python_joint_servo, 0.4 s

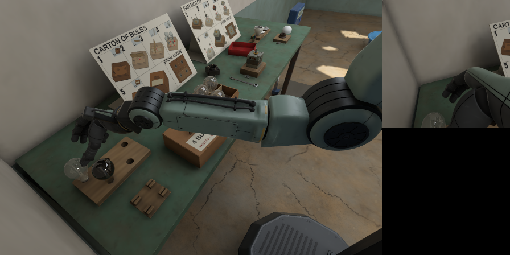R joints -26 16 77 -9 -37 70, 710 328 136, 30 65 -70, 91 -41 1, 69, tips 19 12 149, 31 100 150, 8 100 150, -13 48 80. Torso joints 785. Camera 246 413 546, 46 -54 -71, -80 -60 -6
arm.servo_j([-0.451, 0.286, 1.339, -0.157, -0.651, 1.224])
arm.gripper.move(0.069)
arm.move_thumb(0.019, 0.012, 0.149)
arm.move_index(0.031, 0.100, 0.150)
arm.move_middle(0.008, 0.100, 0.150)
arm.move_ring(-0.013, 0.048, 0.080)
torso.move(0.785)

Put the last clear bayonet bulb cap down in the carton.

arm.servo_j([-0.450, 0.303, 1.305, -0.132, -0.644, 1.191])
arm.gripper.move(0.070)
arm.move_middle(0.008, 0.101, 0.150)
arm.move_ring(-0.013, 0.049, 0.080)
